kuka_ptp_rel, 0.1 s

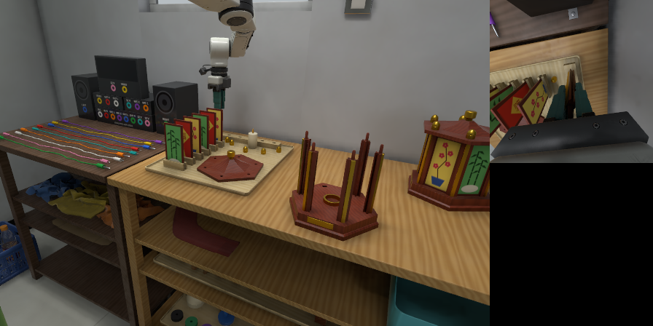R joints 17 79 -111 51 -86 67 -56, 918 126 142, 0 0 -100, 100 2 0, 18. Torso joints 537. Base. Camera -140 -536 415, 82 42 -39, 46 -89 3

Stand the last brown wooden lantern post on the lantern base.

PTP_REL {A1 0.32, A2 0.72, A3 0.15, A4 0.88, A5 0.15, A6 0.48, A7 0.41}
GRIP(9.2)
